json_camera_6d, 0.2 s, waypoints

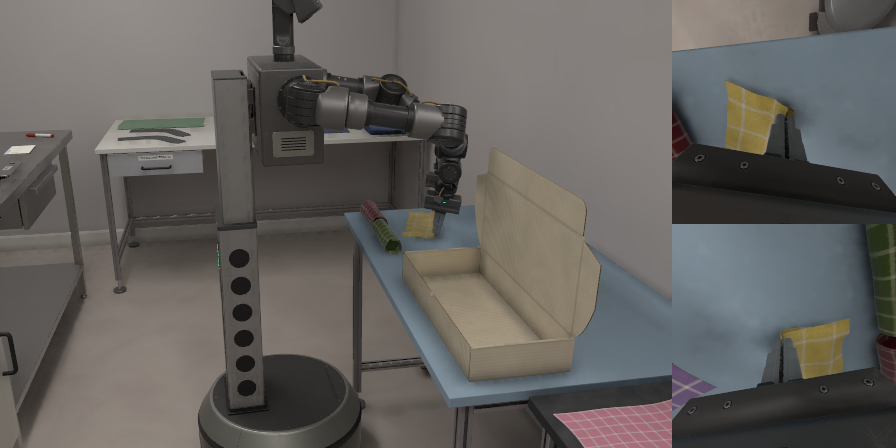R 322 16 2150, -13 88 45, -98 -18 8, 2. L 351 -57 2354, -16 95 28, 98 19 -7, 2. Base. Camera 776, -1 -94 -34
{"right": {"position": [0.322, 0.016, 2.150], "rotation": [-0.153, 0.431, -0.889, -0.980, -0.183, 0.080], "gripper": 0.002}, "left": {"position": [0.351, -0.057, 2.354], "rotation": [0.123, -0.266, 0.956, 0.979, 0.188, -0.074], "gripper": 0.002}, "base": [0.000, 0.000, 0.000]}

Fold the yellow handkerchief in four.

{"right": {"position": [0.333, 0.026, 2.153], "rotation": [-0.152, 0.431, -0.890, -0.980, -0.183, 0.079], "gripper": 0.003}, "left": {"position": [0.362, -0.047, 2.356], "rotation": [0.124, -0.269, 0.955, 0.980, 0.184, -0.075], "gripper": 0.003}, "base": [0.000, 0.000, 0.000]}
